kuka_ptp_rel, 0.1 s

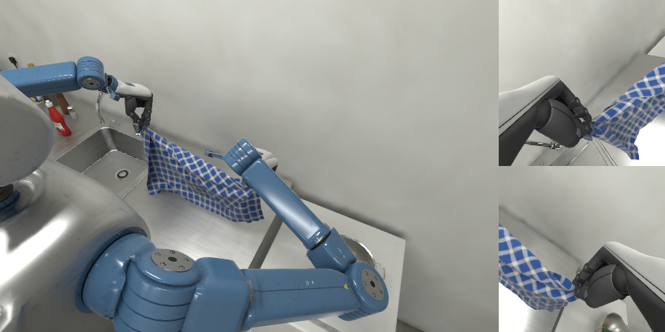R joints 46 47 -50 136 36 -100 64, 598 -173 380, 1 0 -100, 100 0 1, 0, tips 19 54 176, 34 68 177, 8 72 177, -15 61 80, -31 59 72. L joints 75 76 -73 126 66 -65 40, 640 340 441, -1 0 -100, -97 25 1, 0, tips 21 -49 174, 32 -67 177, 5 -62 175, -14 -61 80, -31 -60 72. Torso joints 637. Camera -10 -437 1149, 63 29 -72, 45 -89 3

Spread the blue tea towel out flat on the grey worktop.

R: PTP_REL {A1 -0.54, A2 -0.21, A3 -0.45, A4 -1.62, A5 -0.97, A6 1.58, A7 -0.67}
L: PTP_REL {A1 -0.72, A2 -0.71, A3 -0.29, A4 -0.89, A5 -0.88, A6 0.65, A7 0.00}
